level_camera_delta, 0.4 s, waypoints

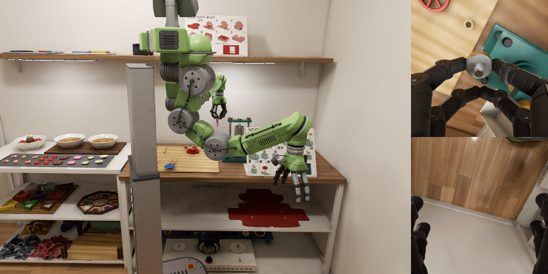R 325 507 959, 0 100 0, -32 0 95, 126, tips 18 -74 147, 18 74 147, -18 74 147, -18 -74 147. L 97 455 1885, 0 100 1, 90 -1 44, 24, tips 18 19 146, 18 -21 147, -18 -4 142, -18 7 142. Base. Camera 1522, 0 30 95, 100 -1 0

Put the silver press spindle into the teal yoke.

R500500500 L583410486499451500485t500481492i500527488m500512494r500488494 B500500500
